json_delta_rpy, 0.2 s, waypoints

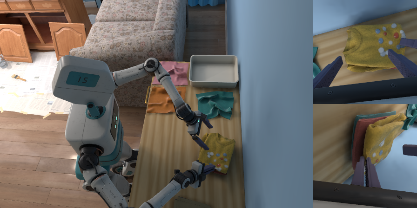R 629 -162 74, 63 49 -60, 23 62 75, 5. L 622 -11 140, 49 -12 -87, -25 -97 0, 128. Base. Camera 492 -780 1493, -9 60 -79, 99 0 -11

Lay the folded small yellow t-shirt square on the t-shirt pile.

{"right": {"position": {"x": 1.0, "y": 3.0, "z": 3.0}, "grip": 0.19}, "left": {"position": {"x": -0.2, "y": -0.1, "z": 0.0}, "rotation": {"roll": -0.1, "pitch": 0.1, "yaw": 0.0}}, "base": {"forward": -0.3, "left": -0.1, "turn_left": 0.0}}
